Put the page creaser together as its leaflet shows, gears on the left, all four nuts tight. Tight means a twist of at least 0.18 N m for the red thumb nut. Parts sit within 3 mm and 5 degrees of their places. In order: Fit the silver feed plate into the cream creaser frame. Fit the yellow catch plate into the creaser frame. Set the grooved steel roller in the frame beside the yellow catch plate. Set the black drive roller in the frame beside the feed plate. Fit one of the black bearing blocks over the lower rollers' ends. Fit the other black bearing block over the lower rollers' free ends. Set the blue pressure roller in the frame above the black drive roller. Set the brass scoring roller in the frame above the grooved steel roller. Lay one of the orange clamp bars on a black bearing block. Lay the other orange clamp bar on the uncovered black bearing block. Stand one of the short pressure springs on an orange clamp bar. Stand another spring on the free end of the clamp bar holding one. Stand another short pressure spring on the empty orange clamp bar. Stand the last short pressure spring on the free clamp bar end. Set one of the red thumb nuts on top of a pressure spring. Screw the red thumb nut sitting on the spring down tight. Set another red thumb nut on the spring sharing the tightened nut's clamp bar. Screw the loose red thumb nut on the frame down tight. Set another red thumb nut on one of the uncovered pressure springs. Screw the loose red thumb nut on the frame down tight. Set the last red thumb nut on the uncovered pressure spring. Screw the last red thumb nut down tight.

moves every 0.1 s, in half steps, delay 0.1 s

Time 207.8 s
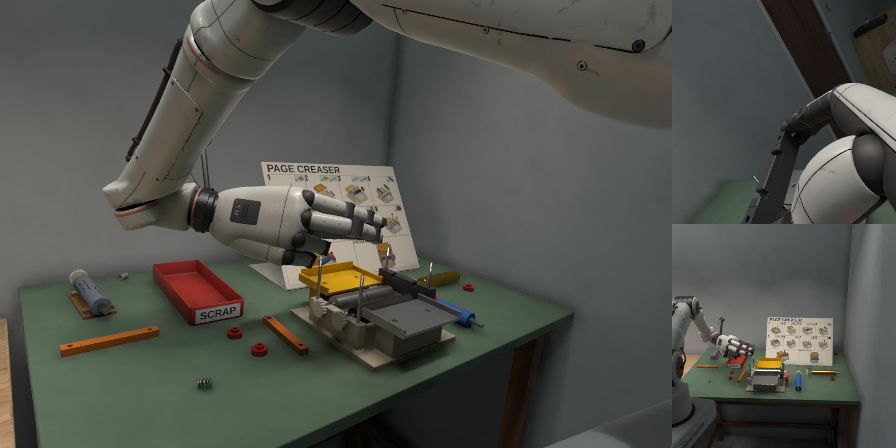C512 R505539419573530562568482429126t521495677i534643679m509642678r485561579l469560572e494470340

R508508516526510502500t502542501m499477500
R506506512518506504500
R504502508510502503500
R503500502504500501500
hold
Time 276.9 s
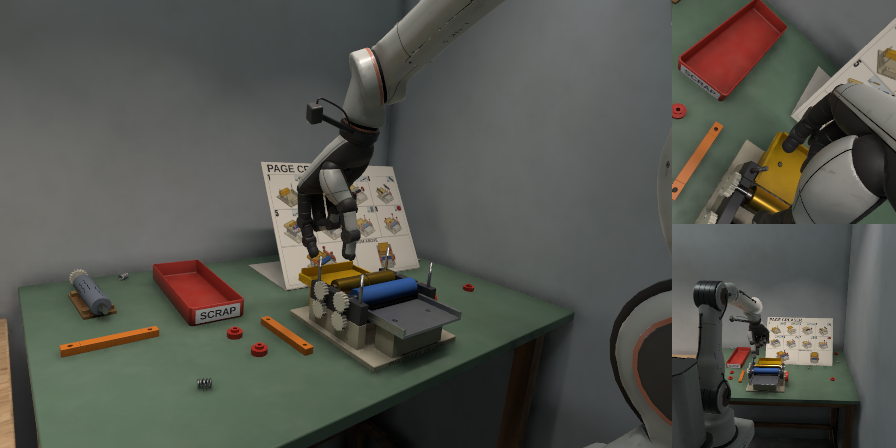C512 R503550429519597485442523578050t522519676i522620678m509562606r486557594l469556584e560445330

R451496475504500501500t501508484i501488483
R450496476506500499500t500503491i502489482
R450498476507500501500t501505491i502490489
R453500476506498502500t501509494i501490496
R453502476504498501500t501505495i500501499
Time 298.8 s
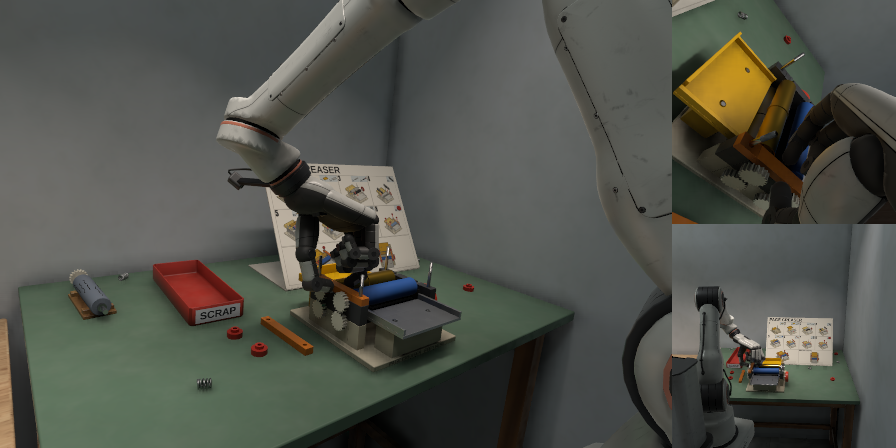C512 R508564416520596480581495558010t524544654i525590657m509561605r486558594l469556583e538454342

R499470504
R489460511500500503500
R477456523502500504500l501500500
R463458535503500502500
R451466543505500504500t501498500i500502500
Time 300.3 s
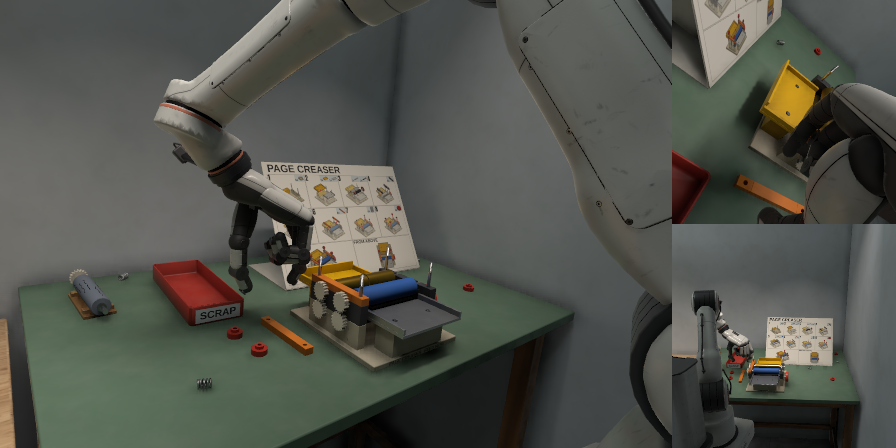C512 R479566420503600497582499557042t519522672i521610672m509562605r486557594l470556584e528459343

R519540459504500505500
R515526471t500499501
R511514483
hold
hold
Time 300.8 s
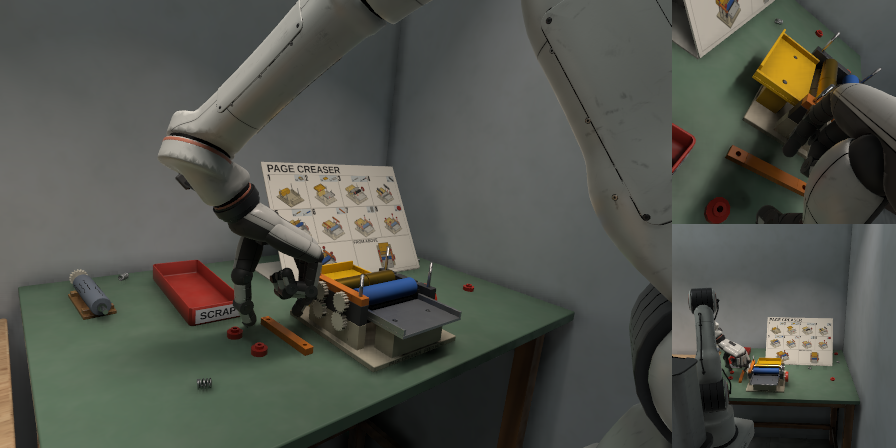C512 R482574412500600500582500557041t521523672i521610672m509562605r486557594l470556584e531456339

hold
R503508500500492500500
R504518498500486500500
R505522496500488500500
R505520496502492501500
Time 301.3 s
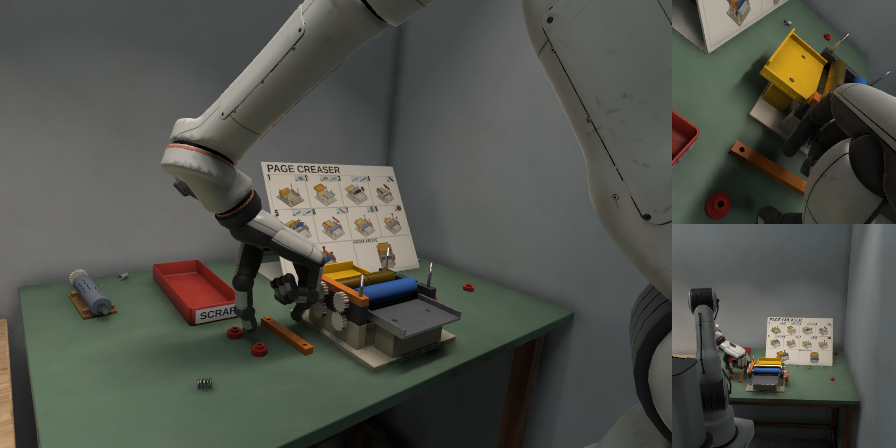C512 R482577412500600499578500563041t521523672i521610672m509562605r486557594l470556584e531456339

R504518498502494501500
R504514498
R496508495
R489500491
R486498489
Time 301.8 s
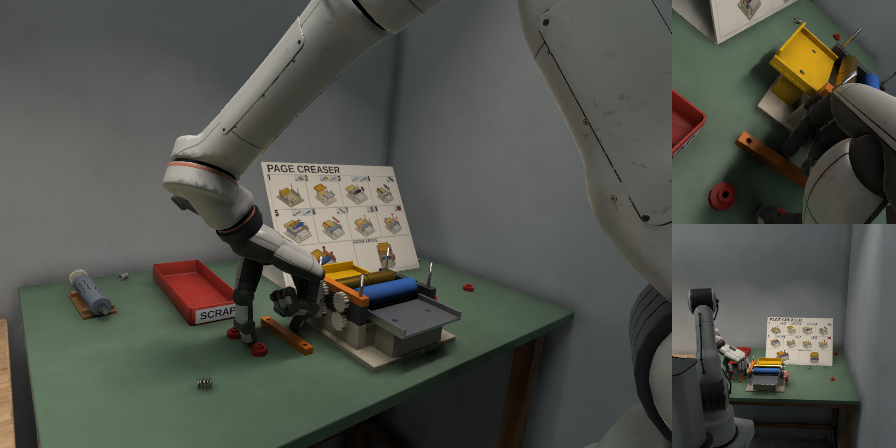C512 R482581411500600500576500565041t521523672i522610672m509562605r486557594l470556584e530456339

R487498487
R487498487
R487498487
R486498489
R487498490
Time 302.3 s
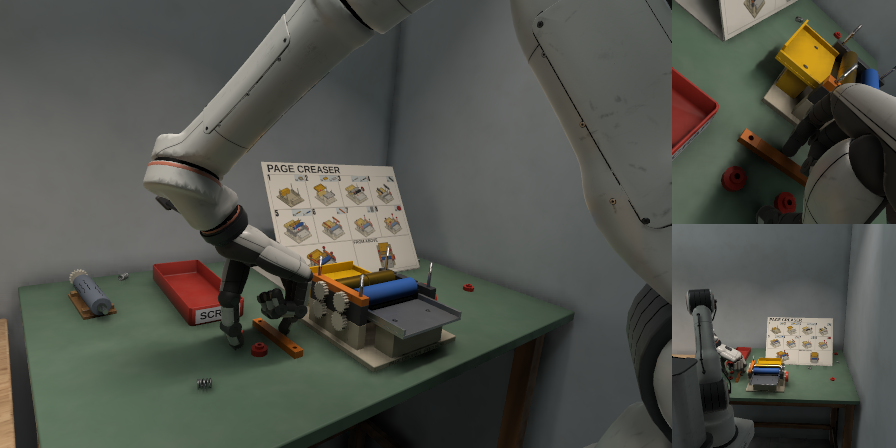C512 R477581408500600500576500565041t521523672i521610673m509562605r486557594l470556584e528457338

R495498494
R500498497
hold
Ri500499500
hold
R503494500
R503492500
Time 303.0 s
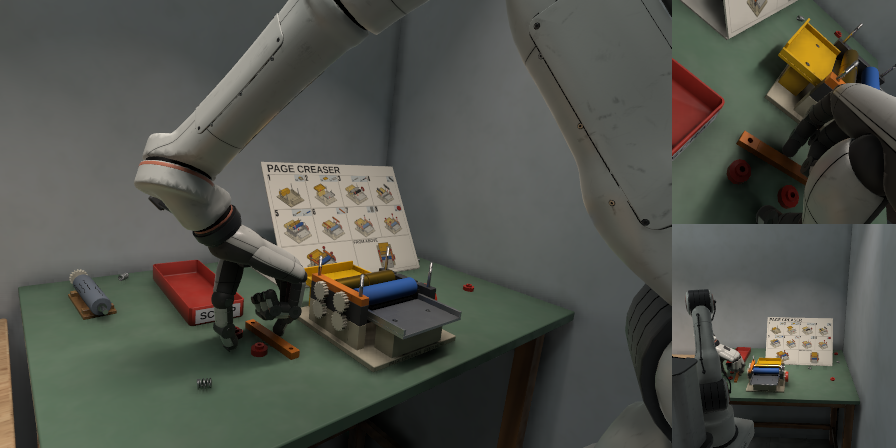C512 R476581407500600500576500565041t521523672i521610673m509562605r486557594l470556584e527458338

R503490500
R503488500t500501498i500497495
R503484500t501506490i502492485
R503480500t502511483i502489485
R503476500498500499500t502510486i502490491
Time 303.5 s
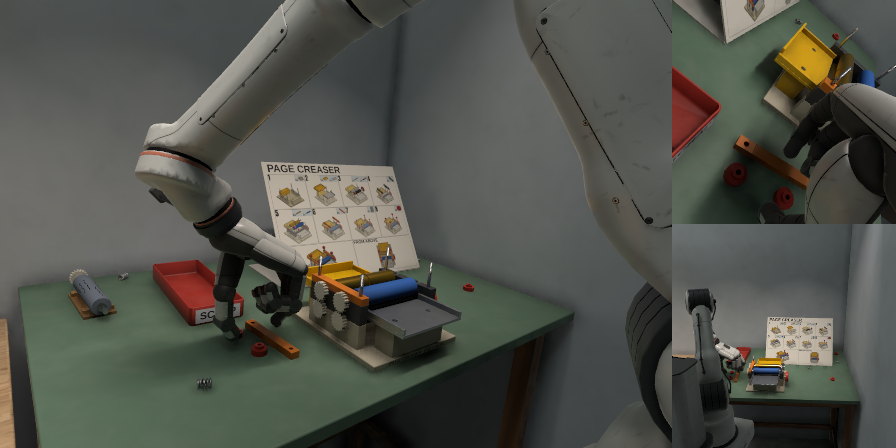C512 R476578407500600500576500565032t522528666i523602662m509562605r486557594l470556584e528457337

R501478498t502508492i501491497
R501490498495500496500t501507498
R504502498491500493500
R503506500489500491500t499494503
R503506500489500491500t500503498i501491497m500500497r500500497l500500498
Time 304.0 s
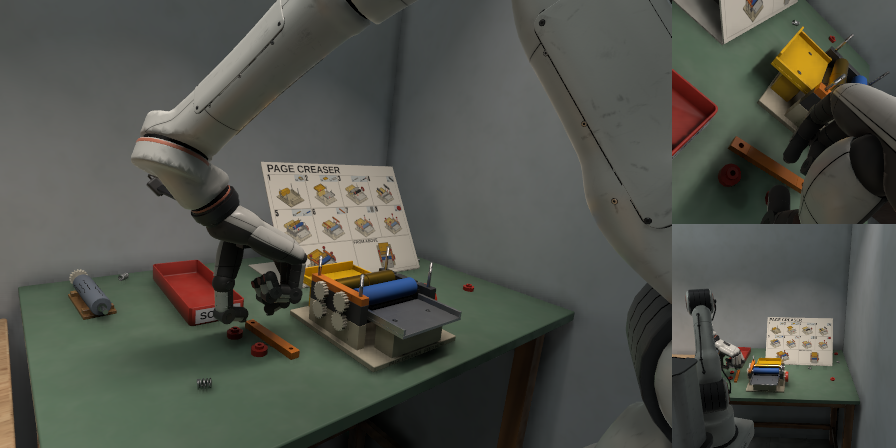C512 R476575406504600495576500565015t524540655i524592656m509562605r486557594l470556584e528457337

R503506500489500491500t501503499i500499500m499500500r500499500l500500501
R503508500489500491500t501507497i501496499m500500499r500500499l500500499
R503508500490500490500t500501501i499504502m500500502r500500501l500500501
R503508500492500491500t500500501r500500501
R503506500494500495500
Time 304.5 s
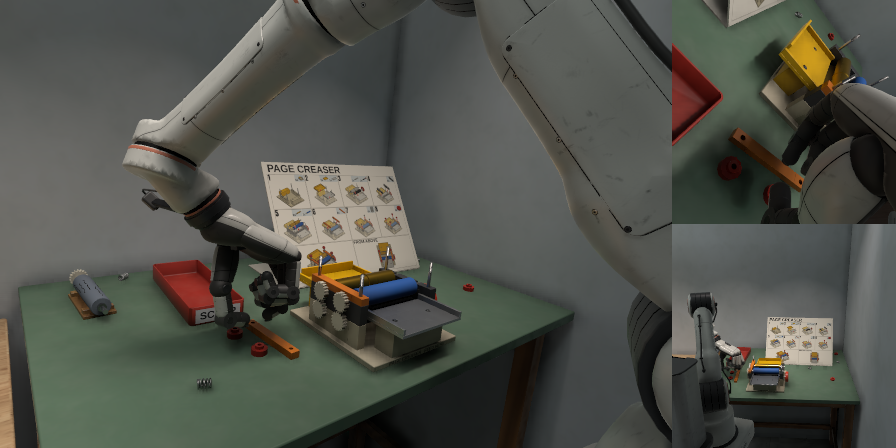C512 R477578406513598485576500565011t524543654i525590656m509561605r486557593l469556584e523461342

R503504500495500496500l501500501
R503502500495500496500
R503502500495500496500
hold
hold
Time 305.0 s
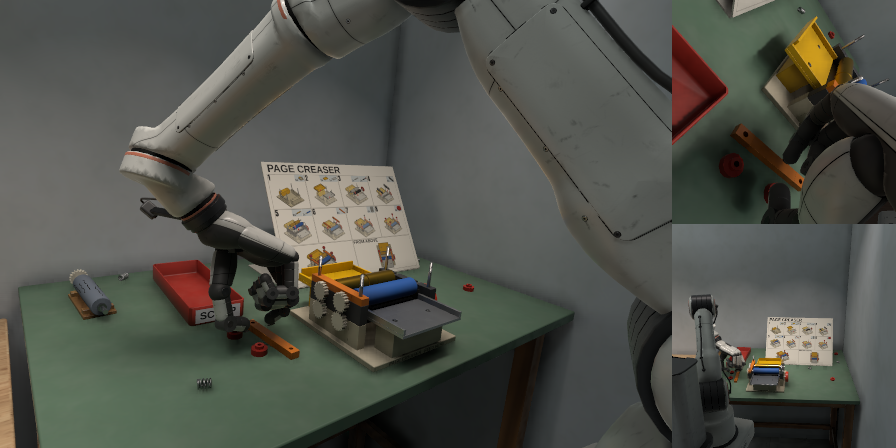C512 R477579406517596480576500565013t524542655i524591657m509561605r486557594l470556585e520464344

hold
R503500500
R506504502
R509506505500498500500
R509506505
R509504505
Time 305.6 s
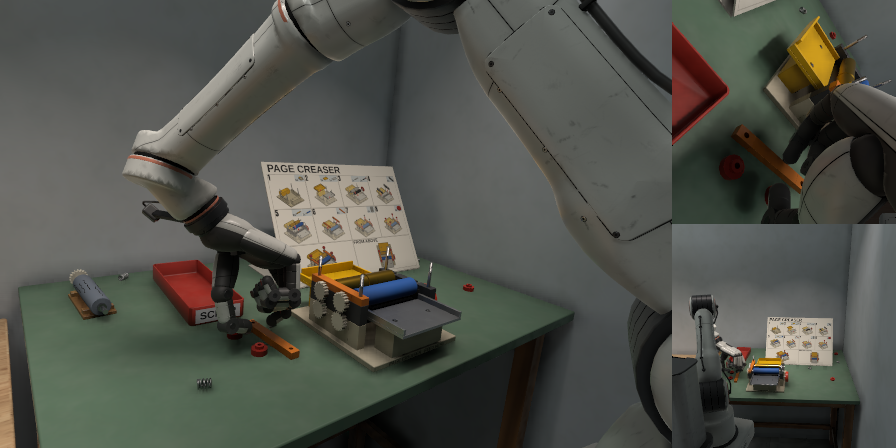C512 R478580407518596480575500566013t524542655i524591657m509561605r486557594l470556585e520465344

R509504505502498501500
R509506505
R509506505500498500500
R509506505
R509506505500498500500
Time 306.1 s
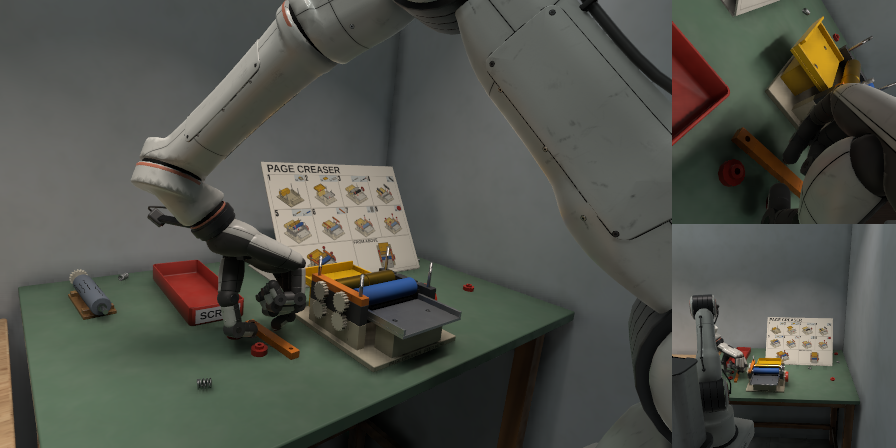C512 R480582408518596481574500567013t524542655i524591657m509561605r486557594l470556585e521464345

R508506503
R508506503
R508506503
R508506503
R509506502
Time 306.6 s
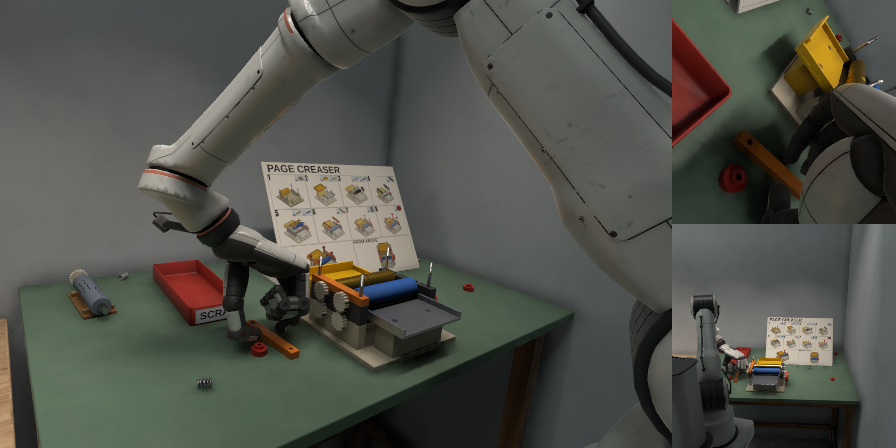C512 R481585409518596481574500568013t524542655i524591657m509561605r486557594l470556585e521465346

R509508502
hold
hold
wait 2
R503500500
R503502500
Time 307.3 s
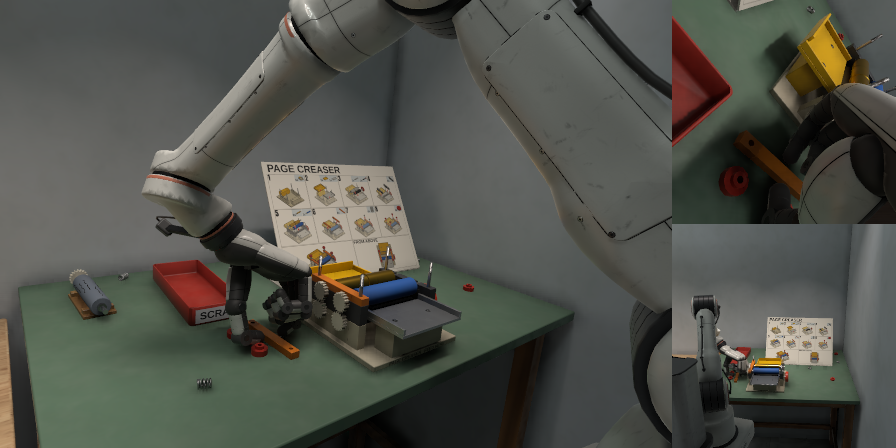C512 R482586410518596481574500568013t524542655i524591657m509561605r486557594l470556585e521465346

R503502500
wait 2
Rt500505500i500495500
hold
R501502498i501495500
Rt500503500i500495500
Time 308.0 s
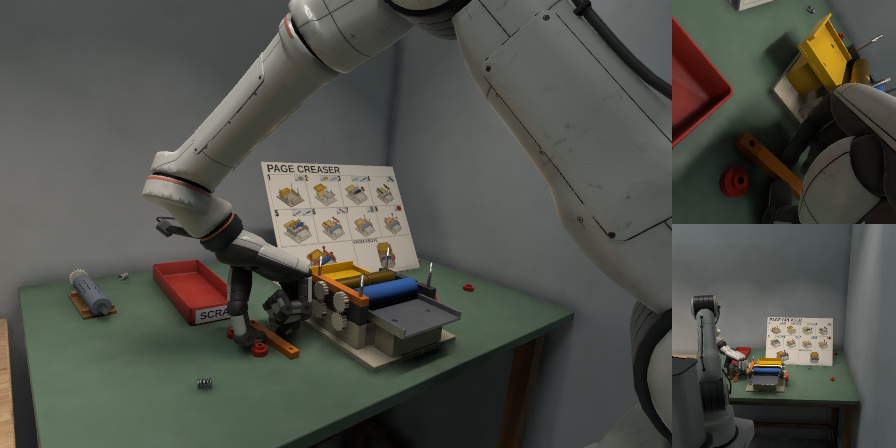C512 R482586410518597481574500567007t524546655i525587656m509561605r486557594l470556585e520465346

hold
Rt500502500i500496501
Rt500503500i500496501
Rt500499499i500500501
R502500497t500502498i500498498m500501499r500500498l500500499
Rt501505497i501495497m500500496r500500496l500500496
Rt501508496i501492496m500499495r500500496l501500496
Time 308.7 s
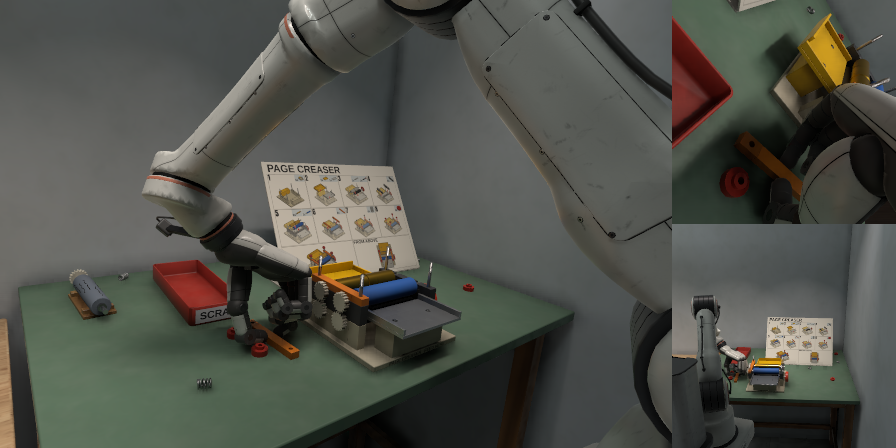C512 R482586410518597481574500567003t524548654i525583656m509561605r486557594l470556585e520465346

R503500500t501504498i501496498m500500495r500500496l501501496
Rt500503500i500498500m500500495r500500496l501501496
R503500500i500497500m500500496r500500496
Rt500504499i500496499m500500496r500501496l500501497
R503502500t501505498i501495498m500500496r500501496l500501497
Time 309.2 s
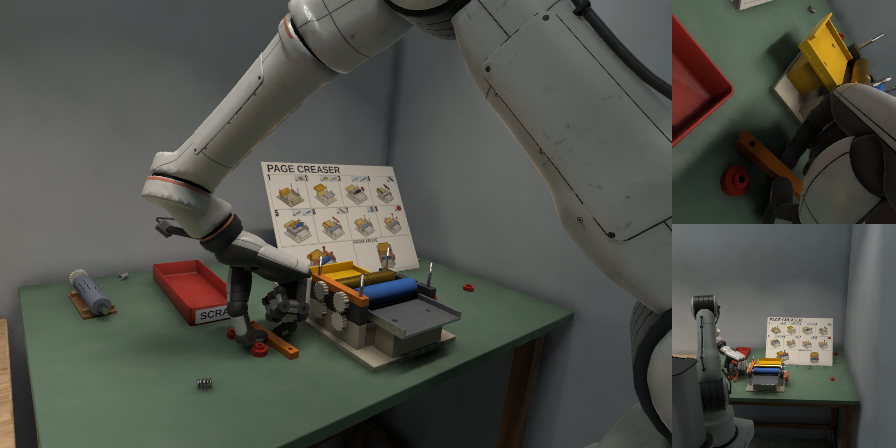C512 R482587410518597481574500568001t524549654i526582656m509561597r486557587l470557578e520465346

Rt501506498m500500496r500501496l500501497
Rt501507497i501494497m500500496r500501496l500501497
Rt501508497i501493497m500501497l500501497
Rr499502498l500501498
Rm500502498
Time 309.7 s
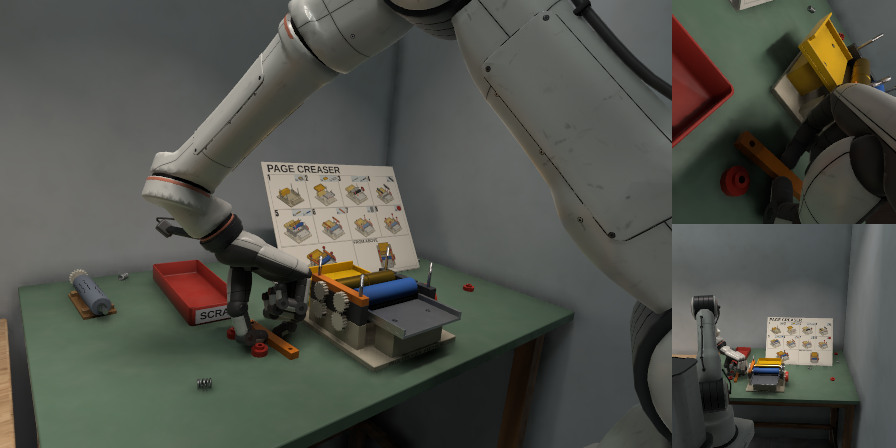C512 R482587410518597481574500567001t524549654i526582655m509562591r486558581l469559573e520465346

R503496500r499502499
R503488500
R502476501t501506498i501494497r500502499
R498462503t501503499i501497499
R496446512t500502499
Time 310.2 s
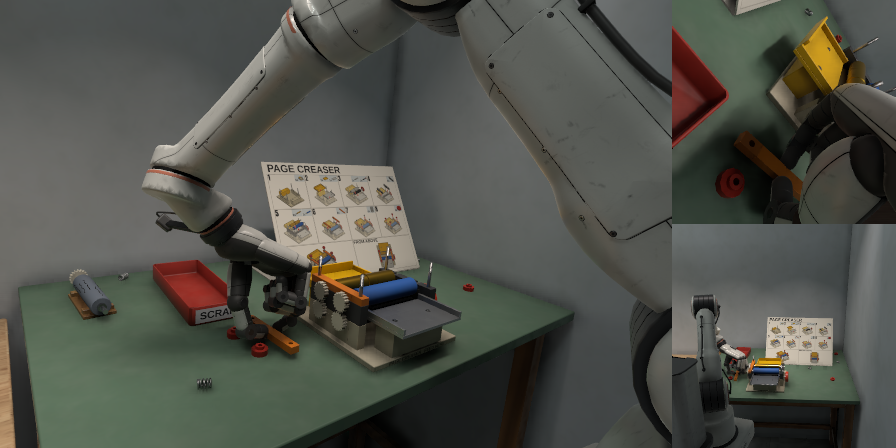C512 R482583410518597481574500568002t524550654i526582656m509564589r486561580l469559572e521465346

R493426528t500503499
R492416542t500505498i500495497
R491414551499502502500t501506498
R495416555i501494497
R506418558t501507497i501493497
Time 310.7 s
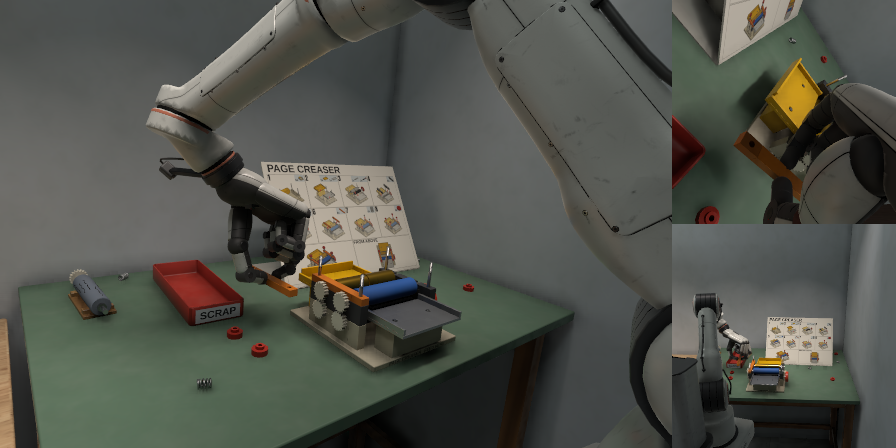C512 R480563420517597481574501567002t524549654i526582656m509564589r486561579l469559572e524463347

R516420561500502500500t501508497
R529424563t501509497i501492497
R545434563500502500500
R561444558500502500500
R578456550500504500500
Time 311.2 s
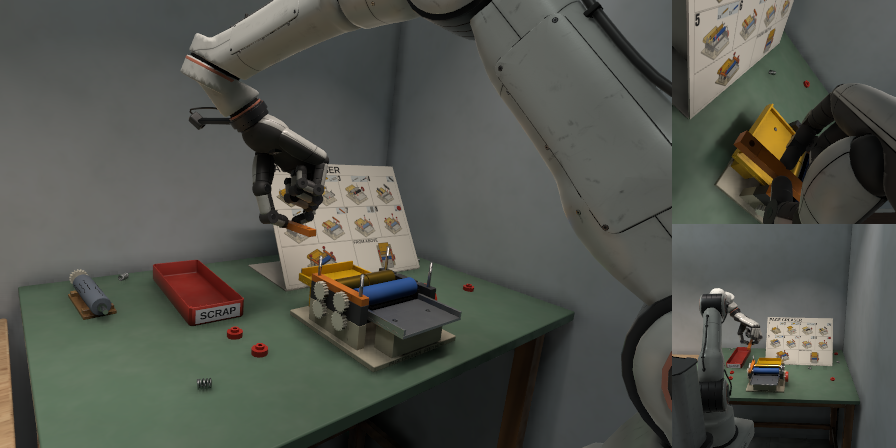C512 R487542437516597480575501566001t525550654i526582656m509564589r486561579l469559572e527464352

R589472539
R597488522503502500500
R600504499503504500500i502491496
R596516478
R585526462501502498500
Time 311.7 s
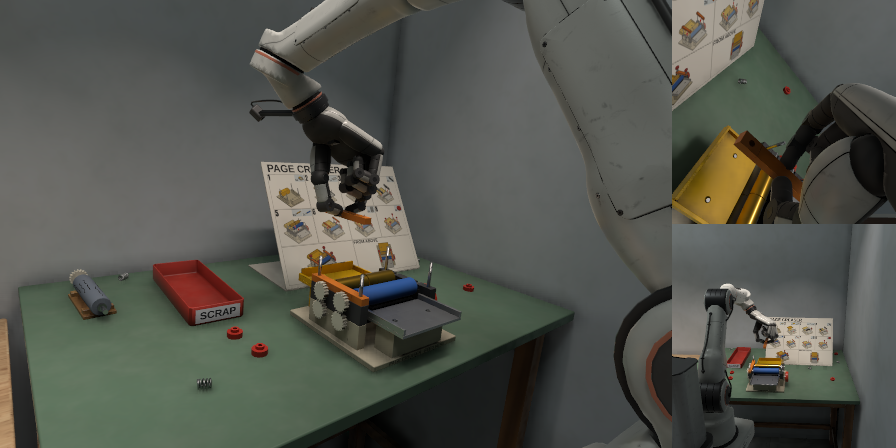C512 R512539443515597479578501563001t525550655i526582657m509564589r486561579l469559572e540457351

R564526456501502498500
R544522463501502498500
R528514474
R513504487
hold
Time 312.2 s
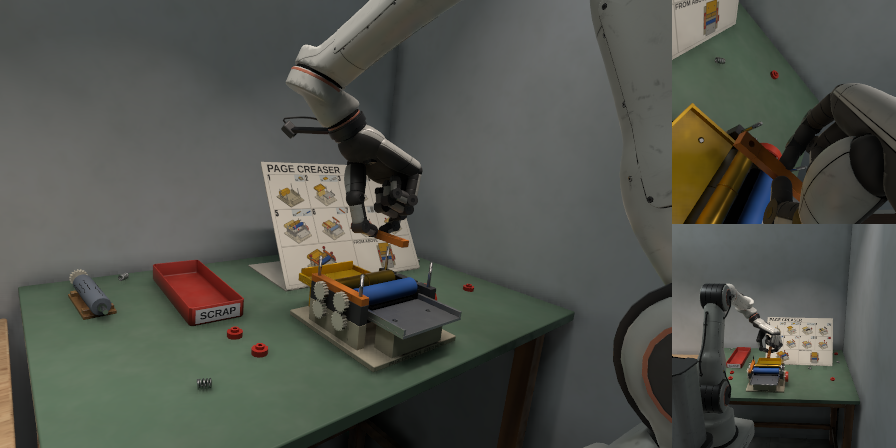C512 R525545434515597480578501562001t525550655i526582657m509564589r486561579l469559572e549450341

R500498500t501507497i501492496
Rt500504498i500495497
R510500503t500503499i500496498
R530502511m500500501
R551504522500502497500t501504499r500500501
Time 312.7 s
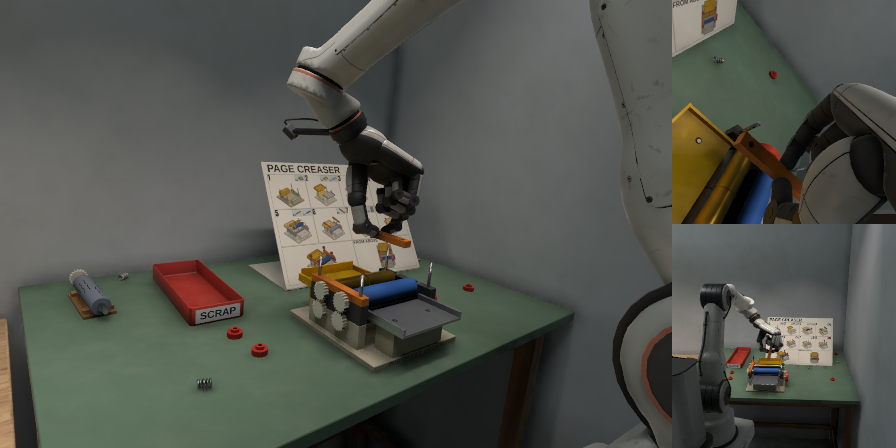C512 R527545435515597480578501562002t524549655i526582656m509564589r486561579l469559572e549450341

R569506531
R566512529
R543522516t501506497i501495497r499500499
R519522505t501507497i501494497m500500499
R506512499i502493496
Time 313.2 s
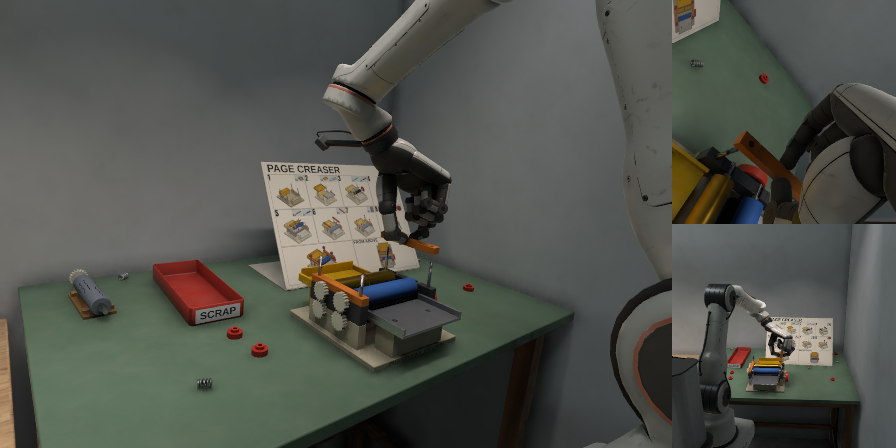C512 R541550441516596478579501561002t525549655i526582656m509564590r486561580l469559572e553450344

R501502498t501508497
R501498498501500498500t500507497
R501498498t500504499i500496498r500501499
hold
R501500498t500504498i500497499m500500501r500500501
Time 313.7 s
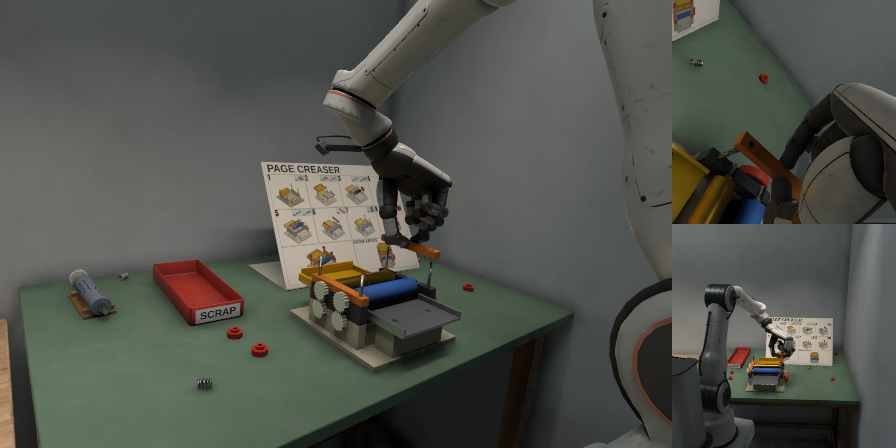C512 R541550441517596479579500561002t525549655i526582656m509564589r485561579l469559572e552450344

R503502500
R503504500497502500500l501500501
R504504498496502502500
hold
R501502498497500500500
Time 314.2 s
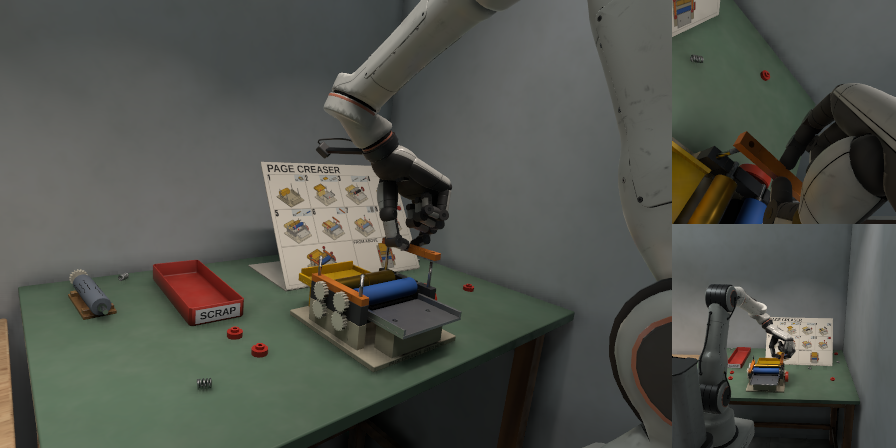C512 R542552441516596477580501561002t524549655i526582657m509564590r486561581l469559573e552451345

R501504498497500500500
hold
R501502498
R501502498
R501502498
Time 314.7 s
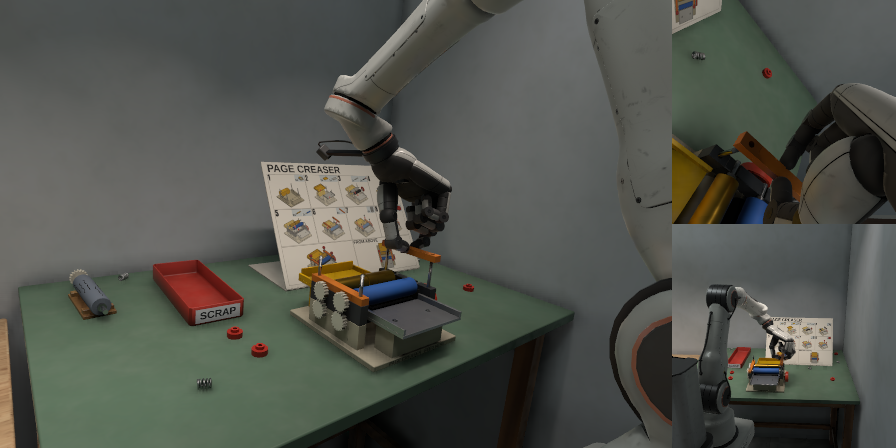C512 R542553441516596476580502560002t524549655i526582657m509564590r486561581l469559573e552451346

R501502498
R501504498t501505498i501495498r500500499
R501506498t501506497i501494497
R501508498t501507497m500500499
R501508498t501508497i501493497l500500499
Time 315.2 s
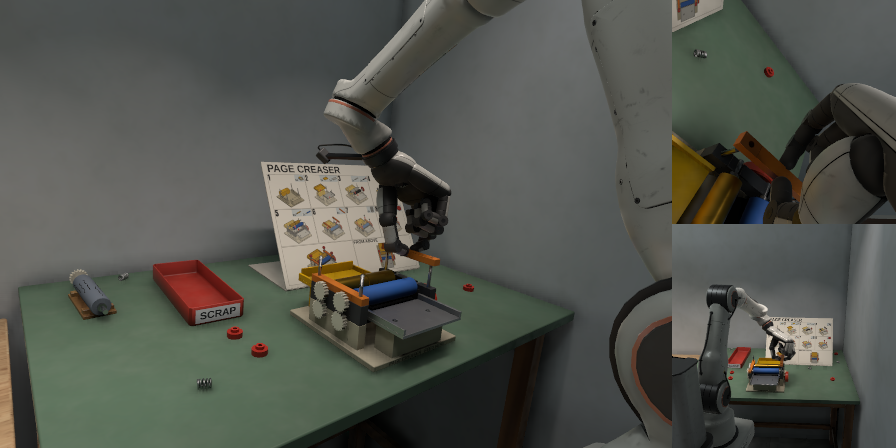C512 R542555441516596476580502561002t525549655i526582656m509564590r486561580l469559573e552452347

R501508498t501509496i502492496
R501508498
R502508497i501492496r500501499
R501506498
R501502498
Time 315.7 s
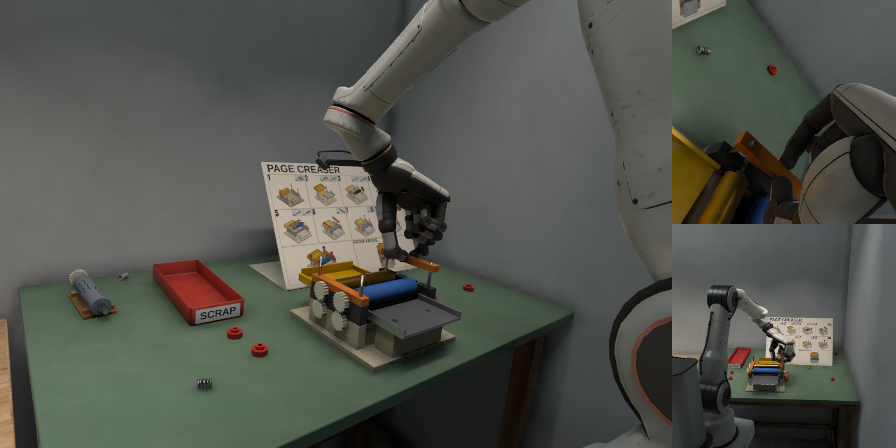C512 R542557441516596476580502560001t525550654i526582656m509564589r486561580l469559572e551452348

R501502498
hold
R501502498
R501504498
R501506498
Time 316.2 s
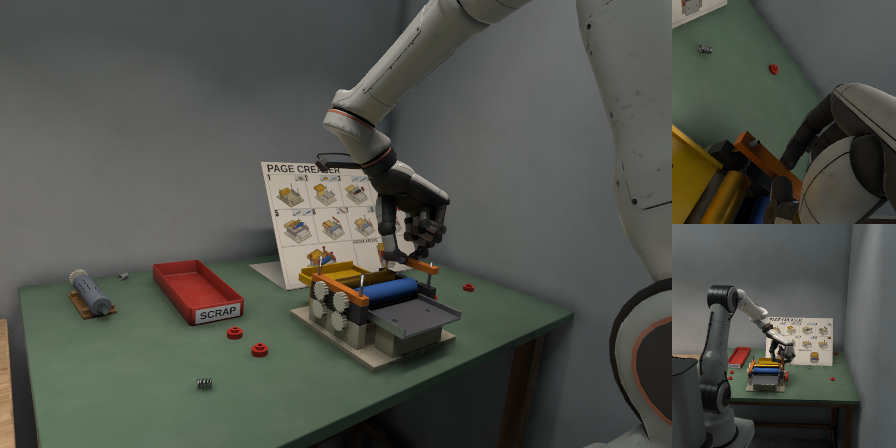C512 R542558441516596476580502561001t524550654i526582656m509564589r486561579l469559572e551452348

R501508498
R501508498
R503510500
R503510500t501507497i501493497
R501510498t501504498i501496498
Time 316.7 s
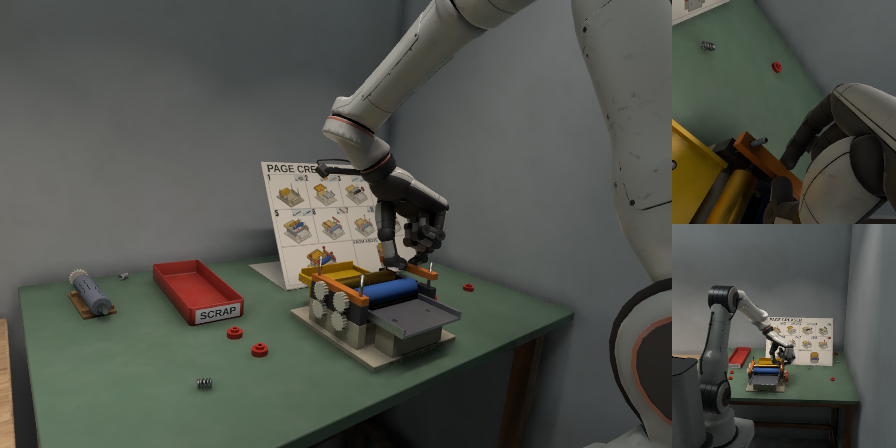C512 R542562441516596476580502561001t524550654i526582656m509564589r486561579l469559572e550453349

R501508498
R501508498m500500501l501500501
R502504497r500500501
R502502497
R501500498
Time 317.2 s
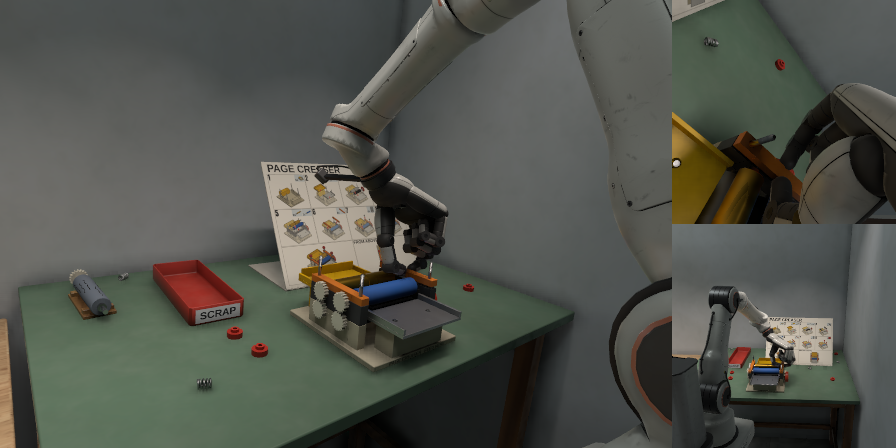C512 R542564441516596476580502561002t525549654i526582656m509564590r486561580l469559572e550453350

R501502498
R501502498
R501502498
R501502498
R501502498
R501502498
